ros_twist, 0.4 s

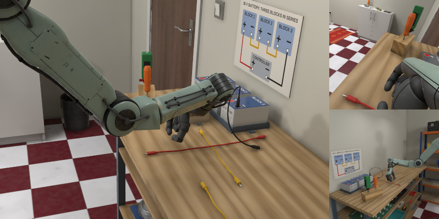R 456 396 895, -33 -16 -93, -28 96 -6, 13, tips 22 33 129, 23 79 130, 8 52 89, -13 48 79. Base. Camera 375 -802 1530, 4 91 -40, 100 -3 4

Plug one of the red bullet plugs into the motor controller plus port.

twist: {linear: {x: -0.031, y: -0.028, z: -0.008}, angular: {x: -0.01, y: 0.24, z: 0.06}}
gripper: {position: 0.013}
thumb: {thumb_x: 0.000, thumb_y: 0.000, thumb_z: 0.000}
index: {index_x: 0.000, index_y: 0.000, index_z: 0.000}
middle: {middle_x: 0.000, middle_y: 0.000, middle_z: 0.000}
ring: {ring_x: 0.000, ring_y: 0.000, ring_z: 0.000}
cmd_vel: {linear: {x: 0.000, y: 0.000}, angular: {z: 0.000}}
